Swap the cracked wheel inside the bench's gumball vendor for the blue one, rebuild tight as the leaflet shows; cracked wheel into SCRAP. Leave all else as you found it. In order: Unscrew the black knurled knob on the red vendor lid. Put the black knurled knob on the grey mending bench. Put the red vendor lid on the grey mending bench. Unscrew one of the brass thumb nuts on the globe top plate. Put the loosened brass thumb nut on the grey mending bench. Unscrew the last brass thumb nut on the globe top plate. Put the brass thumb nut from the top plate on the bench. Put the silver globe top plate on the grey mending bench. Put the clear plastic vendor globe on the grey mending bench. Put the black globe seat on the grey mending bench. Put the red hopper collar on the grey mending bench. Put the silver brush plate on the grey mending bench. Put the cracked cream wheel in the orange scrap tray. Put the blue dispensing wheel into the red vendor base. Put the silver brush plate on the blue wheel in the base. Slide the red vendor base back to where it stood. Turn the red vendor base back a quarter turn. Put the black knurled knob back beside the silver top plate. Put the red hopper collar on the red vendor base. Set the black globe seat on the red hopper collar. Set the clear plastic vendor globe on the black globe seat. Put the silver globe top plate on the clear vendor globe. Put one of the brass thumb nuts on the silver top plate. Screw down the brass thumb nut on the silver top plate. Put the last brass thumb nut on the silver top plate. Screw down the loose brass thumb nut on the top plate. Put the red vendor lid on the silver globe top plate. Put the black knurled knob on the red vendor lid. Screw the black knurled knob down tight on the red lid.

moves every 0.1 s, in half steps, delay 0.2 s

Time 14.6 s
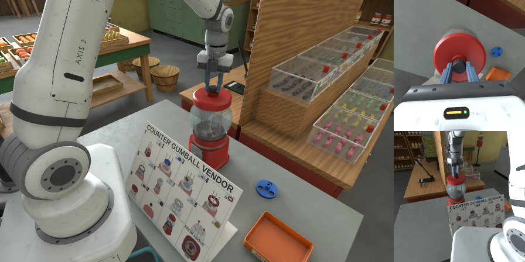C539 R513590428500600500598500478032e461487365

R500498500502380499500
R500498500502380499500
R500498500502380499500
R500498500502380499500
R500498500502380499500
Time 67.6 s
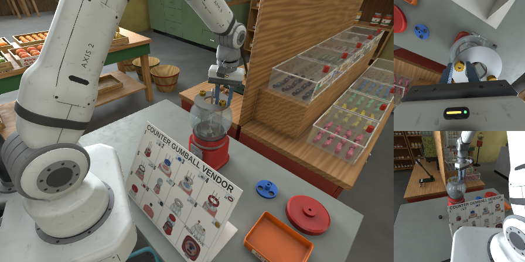C539 R522598419500600500406500535032e467489364

hold
hold
hold
R500500500500472500500
R500500500500426500500
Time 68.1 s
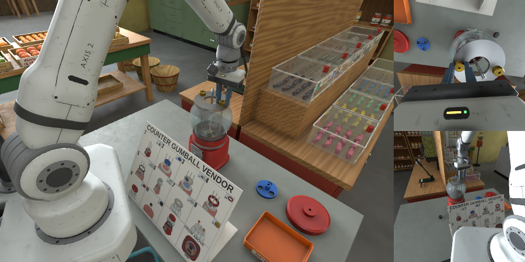C539 R521598419499600500415500553024e467489364

R500500500502392499500
R500500500502382499500
R500500500502380499500
R500500500500380500500
R500500500500380500500
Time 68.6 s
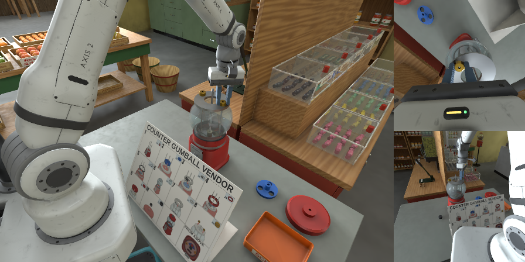C539 R522598419500600500403500475024e467489364

R500500500502380499500
R500500500502380499500
R500500500502380499500
R500498500500380500500
R500498500502380499500
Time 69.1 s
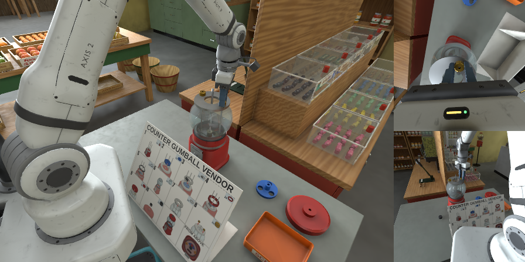C539 R522598419500600500480500402024e467489364

R500498500502380499500
R500498500500380500500
R500498500500380500500
R500498500502380499500
R500498500502380499500
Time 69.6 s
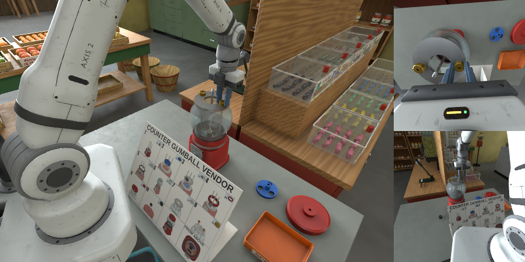C539 R522598419500600499579500439023e467489364

R500498500500380500500
R500498500500380500500
R500498500500380500500
R500498500500380500500
R500498500501378502500
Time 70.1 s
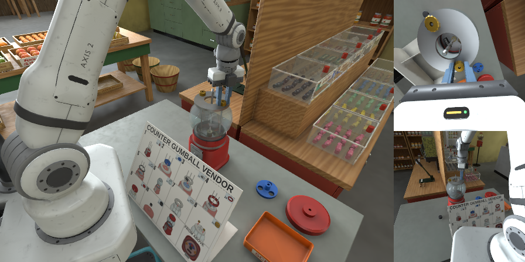C539 R521598419500600499589500545023e467489364

R500498500501378502500
R500498500502380499500
R500498500502380499500
R500498500502380499500
R500498500502408499500
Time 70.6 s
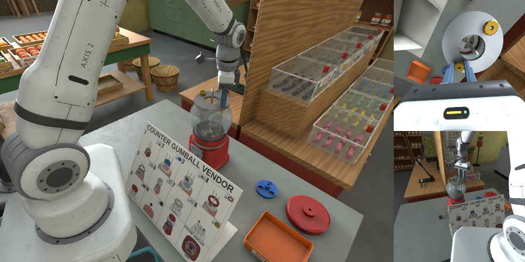C539 R521598419500600499498501600023e467489364

R500498500501454502500
hold
hold
hold
R500498500502500499510
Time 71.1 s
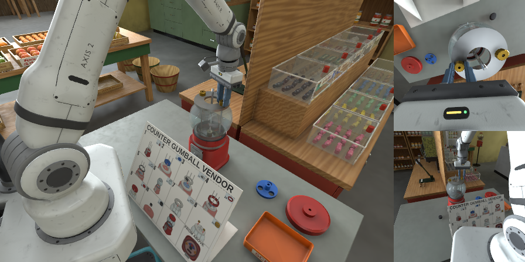C539 R521598419499600499446500584023e467489364

R500498500502500499509
hold
R500500500
R500500500500528500500
R500500500500576500500
R500500500498608501500
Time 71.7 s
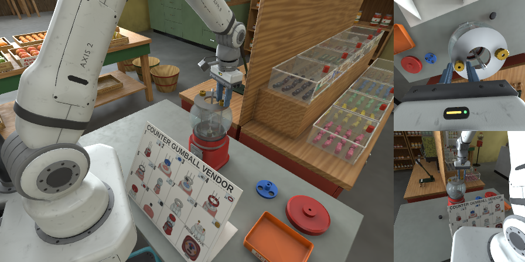C539 R522598419500600500446500584032e467489364

R499500498498618501500
R500500500500620500500
R500500500500620500500
R500500500500620500500
R500500500498620501500
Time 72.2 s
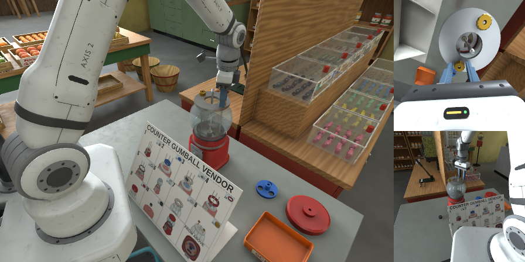C539 R522598419500600500535500594032e467489364

R499500498498620501500
R499500498500620500500
R500500500500620500500
R500500500498620501500
R500500500498620501500
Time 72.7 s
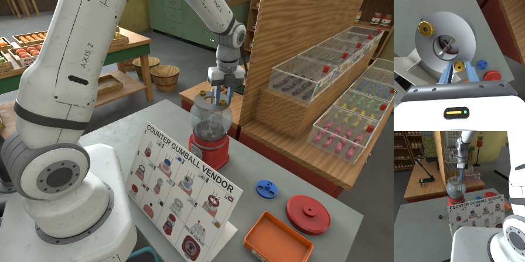C539 R522598419500600500600500509032e467489364

R500500500500620500500
R498498501500620500500
R498500501498620501500
R500500500498620501500
R500500500500620500500
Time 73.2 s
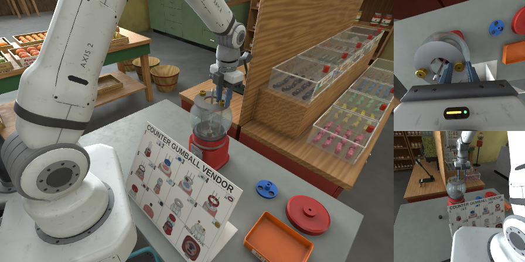C539 R521598419500600500551500414032e467489364

R499498498500620500500
R499500498500620500500
R500500500500620500500
R500500500500618500500
R500500500500618500500
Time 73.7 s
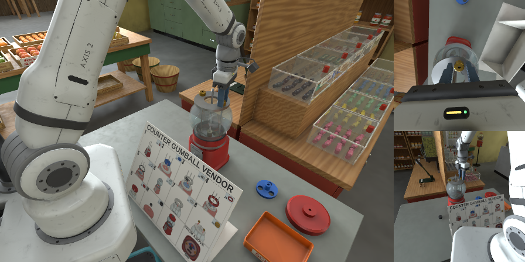C539 R521598419500600500445500417032e467489364

R500500500498620501500
R500500500498620501500
R500500500500620500500
R500500500500594500468
R500498500500546500500
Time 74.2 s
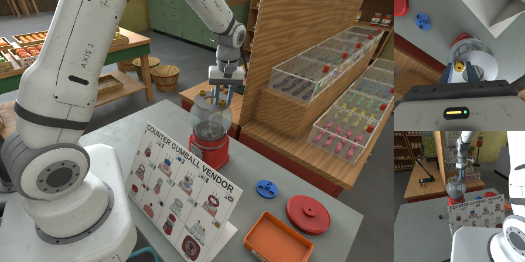C539 R521598419499600500401499513032e467489364

hold
hold
hold
hold
R499500498500474500500
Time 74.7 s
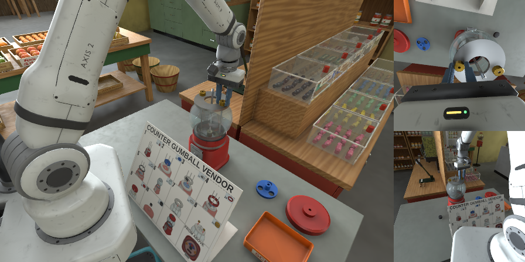C539 R522598419500600500415500553024e467489364

R499500498500426500500
R499500498500392500500
R499500498502382499500
R500500500502380499500
R500500500500380500500
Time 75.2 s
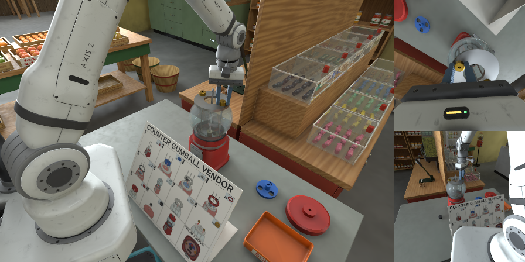C539 R521598419500600500400499497024e467489364

R500500500500380500500
R500500500502380499500
R500500500502380499500
R500500500502380499500
R500500500502380499500
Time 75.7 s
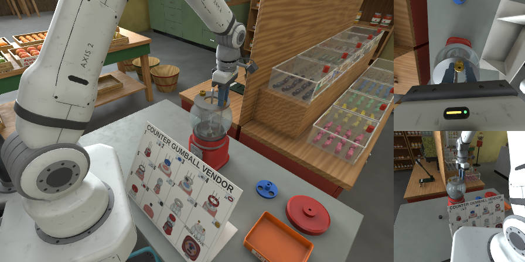C539 R521598419500600500459500409024e467489364

R500500500502380499500
R500500500502380499500
R500500500500380500500
R500500500501380502500
R501500502501380502500
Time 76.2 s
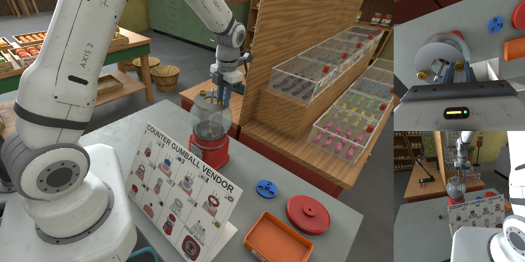C539 R521598419500600500564500423024e467489364

R500500500502380499500
R500500500502380499500
R498498501500380500500
R498498501500380500500
R498498501500380500500
